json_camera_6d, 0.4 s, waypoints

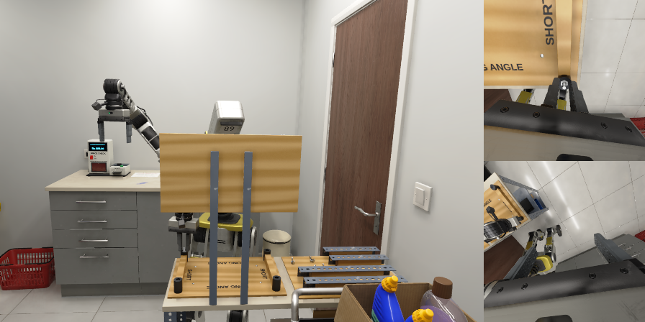R -514 -88 1300, -3 98 17, -98 -6 20, 110. L -231 347 1278, -3 98 17, -99 -5 15, 20. Base. Camera 631, 3 -98 -17
{"right": {"position": [-0.514, -0.088, 1.300], "rotation": [-0.209, 0.165, -0.964, -0.978, -0.062, 0.201], "gripper": 0.110}, "left": {"position": [-0.231, 0.347, 1.278], "rotation": [-0.154, 0.165, -0.974, -0.988, -0.053, 0.147], "gripper": 0.020}, "base": [0.000, 0.000, 0.000]}

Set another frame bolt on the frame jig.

{"right": {"position": [-0.514, -0.088, 1.300], "rotation": [-0.209, 0.165, -0.964, -0.978, -0.062, 0.201], "gripper": 0.110}, "left": {"position": [-0.203, 0.318, 1.271], "rotation": [-0.155, 0.165, -0.974, -0.988, -0.052, 0.148], "gripper": 0.017}, "base": [0.000, 0.000, 0.000]}
